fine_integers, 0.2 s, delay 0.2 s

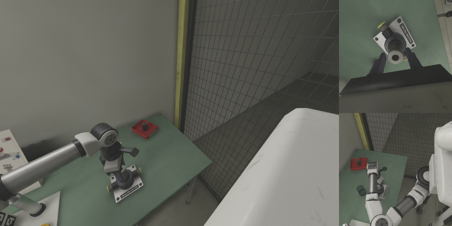R 577 -48 895, 0 0 -100, -90 44 0, 54. Base. Camera 239 -54 1393, 64 -50 -58, -62 -79 0
57666,-4751,89540,-16657,26629,53,5424,0,0,0

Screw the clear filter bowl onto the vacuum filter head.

60748,-3893,95058,-17671,25942,27,8424,0,12,0
